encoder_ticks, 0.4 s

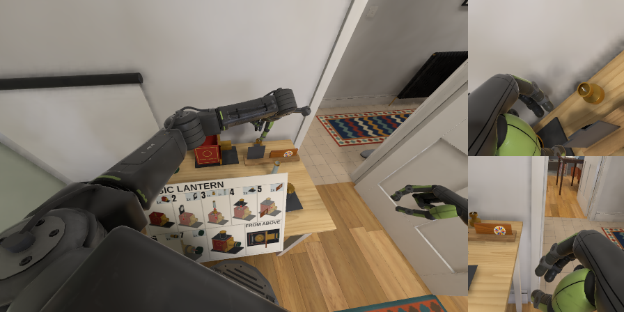R joints 46 88 -62 102 138 -31 -23, 467 -329 984, 4 59 -80, 97 18 19, 16, tips 15 31 124, 23 62 125, 7 63 126, -10 40 66, -22 39 60. L joints 78 14 -75 68 37 -99 73, 630 132 965, -12 15 -98, -87 -48 3, 45, tips 15 -17 124, 24 -77 125, 6 -77 125, -10 -40 66, -22 -39 59. Torso joints 445. Base. Head 22 49. Camera 110 41 1411, 60 25 -76, 38 -92 0
2575,3044,1346,3207,3616,1694,1788,16,15,31,124,23,62,125,7,63,126,-10,40,66,-22,39,60,2934,2203,1189,2825,2470,927,2873,45,15,-17,124,24,-77,125,6,-77,125,-10,-40,66,-22,-39,59,445,0,0,2048,2304,2601

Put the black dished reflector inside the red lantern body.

2576,3043,1346,3206,3616,1693,1789,16,15,31,124,23,62,125,7,63,126,-10,40,65,-22,39,60,2932,2197,1181,2813,2459,933,2872,45,15,-17,124,24,-77,125,6,-77,125,-10,-40,66,-22,-39,59,445,0,0,2048,2304,2601
